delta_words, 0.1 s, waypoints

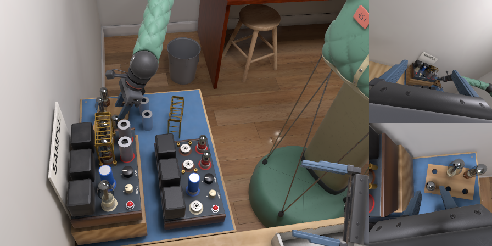R -184 926 791, -43 89 -14, -31 0 95, 46. L 232 542 272, -96 12 26, 20 -40 89, 110. Base. Camera 1061, 3 78 62, 100 -4 0

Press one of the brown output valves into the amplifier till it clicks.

R left 22 down 62 near 7 L left 1 down 1 near 1 tipaway 0 B500500500
